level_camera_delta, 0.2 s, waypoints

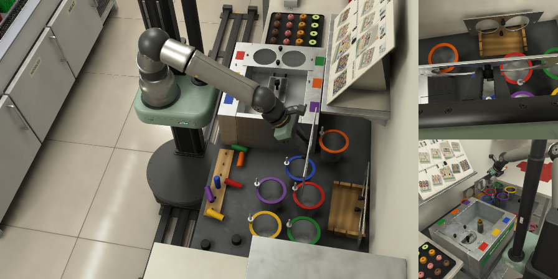R 174 1209 868, 57 81 -16, -27 0 -96, 15. Base. Camera 1501, -9 80 60, 99 11 0

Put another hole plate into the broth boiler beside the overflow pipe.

R463479545511505501485
